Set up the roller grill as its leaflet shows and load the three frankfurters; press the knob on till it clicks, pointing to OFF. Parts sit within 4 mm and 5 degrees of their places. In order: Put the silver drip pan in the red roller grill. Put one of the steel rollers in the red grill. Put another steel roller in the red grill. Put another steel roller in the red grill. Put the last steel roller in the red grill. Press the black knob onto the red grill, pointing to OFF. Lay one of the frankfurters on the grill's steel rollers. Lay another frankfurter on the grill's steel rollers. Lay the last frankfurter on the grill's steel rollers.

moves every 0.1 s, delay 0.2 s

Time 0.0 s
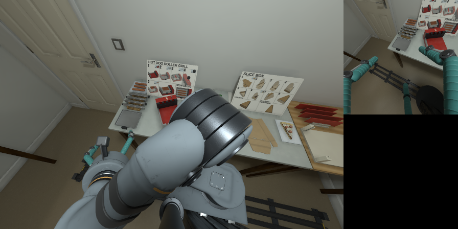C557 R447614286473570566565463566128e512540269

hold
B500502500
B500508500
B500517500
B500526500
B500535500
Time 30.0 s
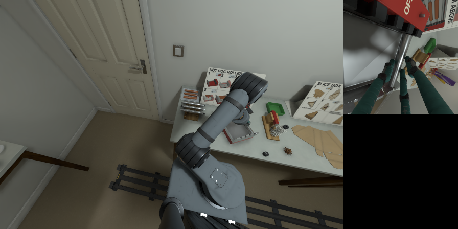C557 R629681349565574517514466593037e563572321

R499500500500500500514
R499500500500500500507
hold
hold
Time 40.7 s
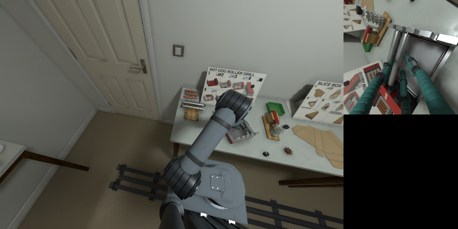C557 R617680344564575518487534407044e548575307

R473482506507512508500
R467485513511519512500
R464489518512522515500
R464494519513523516503
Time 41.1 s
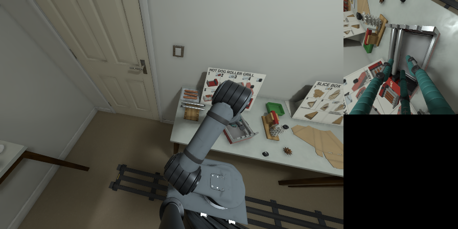C557 R605673347559579517468542415044e542566309

R466498519514524516500
R466500519514523516500
R466502519514523516500
R466503520514523517500
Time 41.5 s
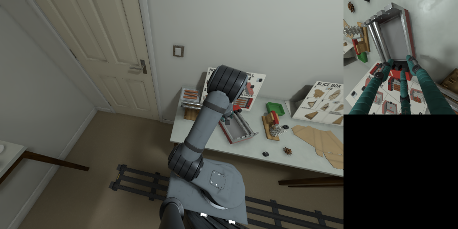C557 R590671355546588515432546442047e538559314

R466505520514523517500
R468506521514523516500
R467507520515523516500
R466508521515523516500
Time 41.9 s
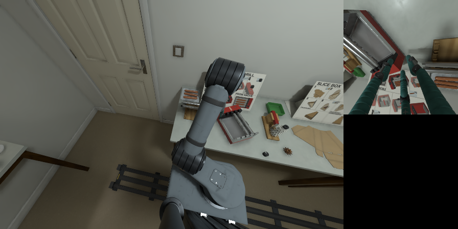C557 R576673364532593521409536479047e536557318

R466509521515523517500
R467509521514523517500
R468511521514523516500
R468512522514523516500
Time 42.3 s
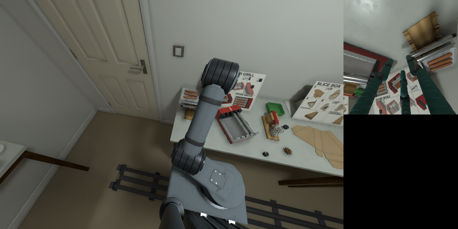C557 R561676373519593532403514519047e534558320

R468512521514522515500
R472513521513520514500
R477514519512517512500
R483514517509514509500
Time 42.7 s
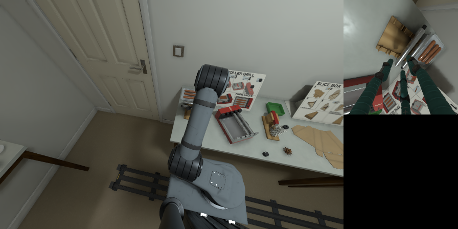C557 R548681382512589545414487550047e529565321

R489513513506509506500
R494510509503504503500
R498506505502501501500
hold
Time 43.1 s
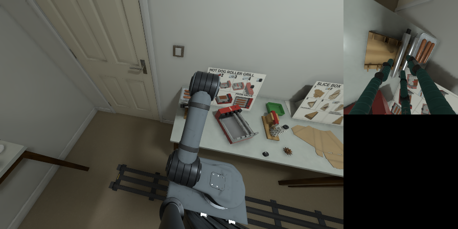C557 R543687388511585551424474560047e526572324

R500500499500500500500
hold
hold
hold
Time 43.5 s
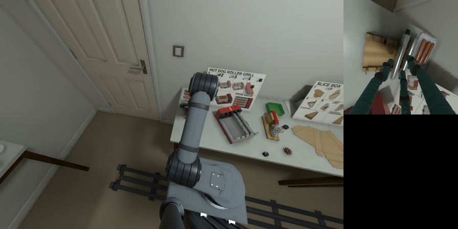C557 R543687388511585552425473560047e526572324

R501507504
R502514508500501500500
R502516509
R502513508
R502509506
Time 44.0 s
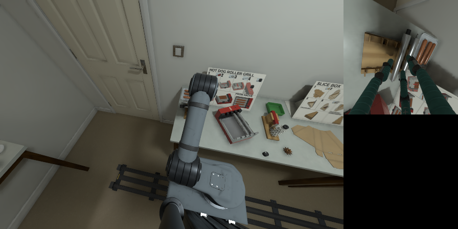C557 R544691390512585551425474561047e527577327

R502508504
R501505503
hold
hold
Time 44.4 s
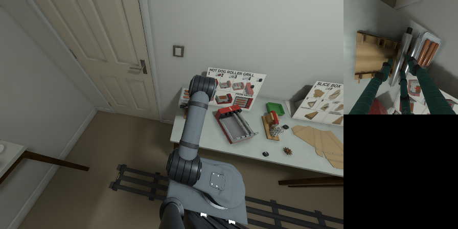C557 R544696393512585551425474561047e528580330

R500500500500500500477
hold
hold
hold
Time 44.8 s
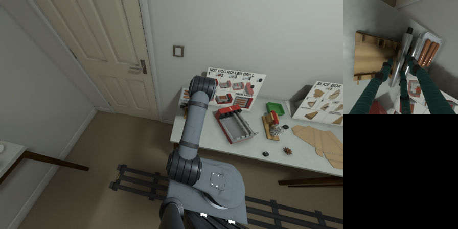C557 R544696393512585551425474561045e528580330

hold
hold
hold
hold
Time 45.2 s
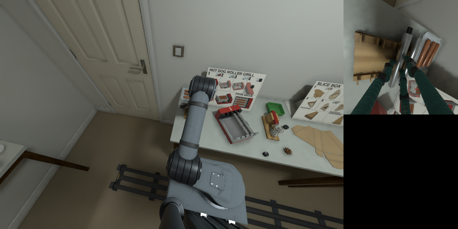C557 R544696393512585552425473561037e528580330

R500491500
R500482499
R502476498500501500500
R505474497501503500500
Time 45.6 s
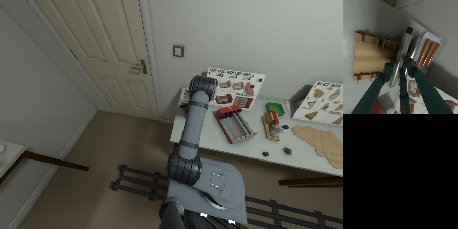C557 R544693393512585552425473561037e527577328

R516470491501507499500
R527469483501511498500
R534472476502515498500
R539476473502517498500
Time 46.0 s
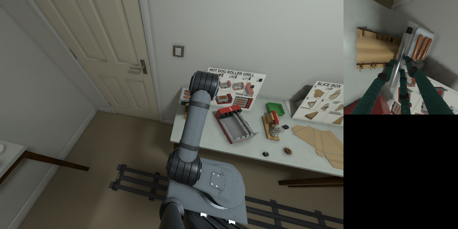C557 R549681390516584552430473566037e527568320

R544482472502519498500
R545486471501520498500
R545489470501520497500
R545491469502520497500
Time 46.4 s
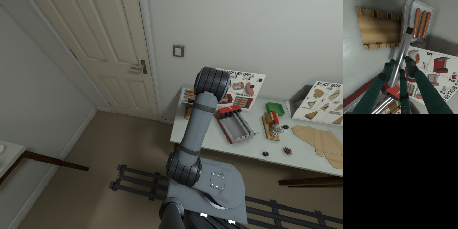C557 R565671378531582548448472581037e531560314

R546493468502520497500
R546495468502520497500
R546497469502521497500
R545499469502521497500
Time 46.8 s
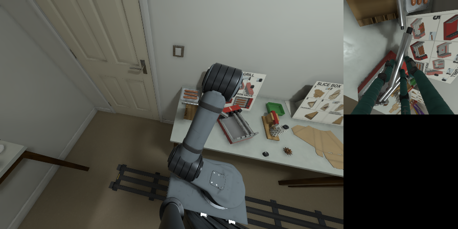C557 R584667365547579540472471591037e536557312

R544501469502520497500
R542504470502519498500
R535507474502516498500e518511503
R528510480501512498500e515513503
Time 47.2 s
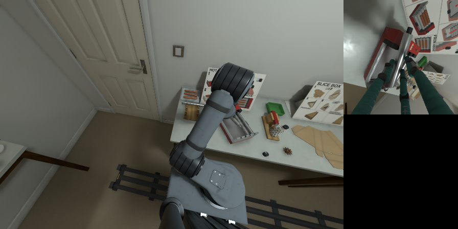C557 R603667352559576526499468595037e544558312

R517511488501508498500
R507510494
R502506498500501500500
R501502499500501500500
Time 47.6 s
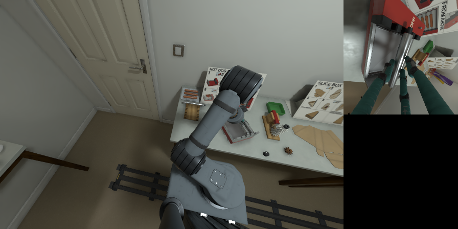C557 R613670344564574518513466593037e549562313

hold
hold
R499500500
hold
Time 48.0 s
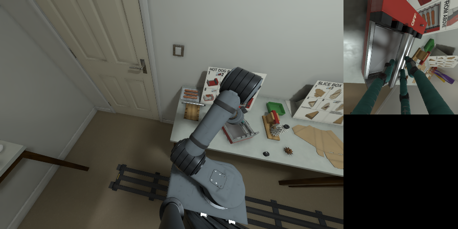C557 R613671344565574517514466593037e549562314

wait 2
R500506500
R500513499499500500500
R500515499
R499514500
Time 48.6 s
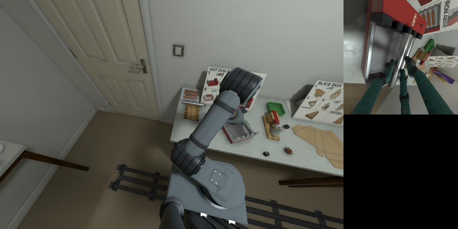C557 R613673344565574517514466593037e550565315

R499513500
R499512500
R500507500
hold
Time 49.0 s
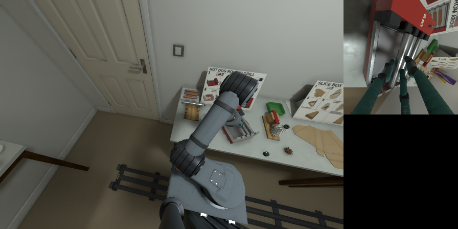C557 R613679344565574517514467593037e552569317

hold
R500501499500500500514
R500502499500500500507
hold
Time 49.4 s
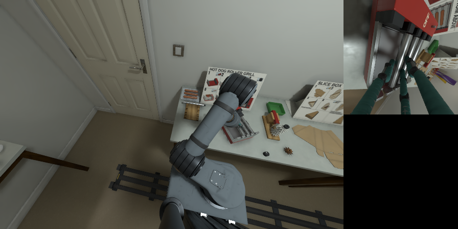C557 R613680344565574517514467593038e552570317

R500500501
hold
hold
hold
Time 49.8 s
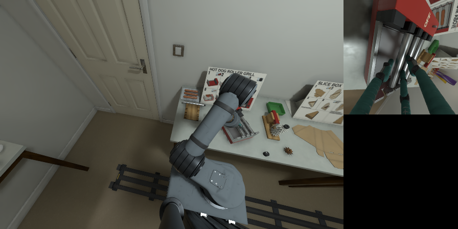C557 R613681344565574517514467593044e552570317

R494493498
R487486497
R481483499500498501500
R476483504499495501500
R468488516498489501500
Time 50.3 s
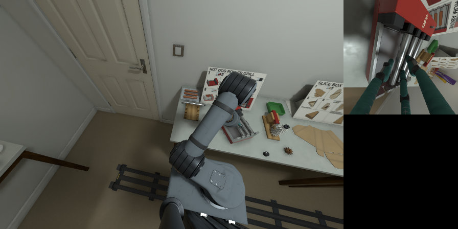C557 R609677343565574517513467593044e548565315

R460494528498484502500
R456499534497480502500
R457503535497479502503
R457505536498478503500
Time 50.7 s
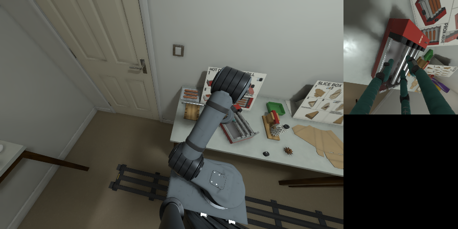C557 R595672352559576527496469595044e538561314

R457506537498478503500e487503501
R458507537497478503500e488505504
R458508536497478503500
R458509537498478503500
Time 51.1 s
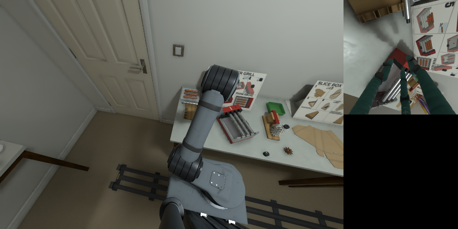C557 R576675367545580541467473590047e532562317

R459510538498478503500
R460511538498478504500
R462512536498480504500
R469513531499483503500
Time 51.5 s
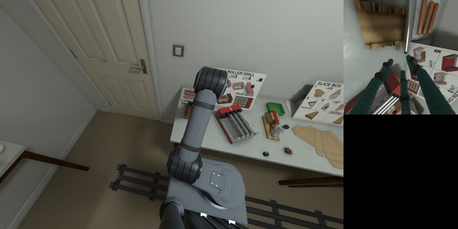C557 R558679383527583549441474576047e529567322

R476513526499487502500
R485512519500492501500
R494511512500496501500
R498506506
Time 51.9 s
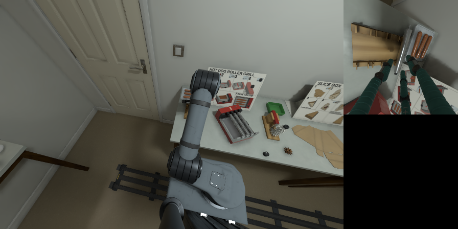C557 R546685396513585551426474562047e527573328

hold
hold
hold
hold
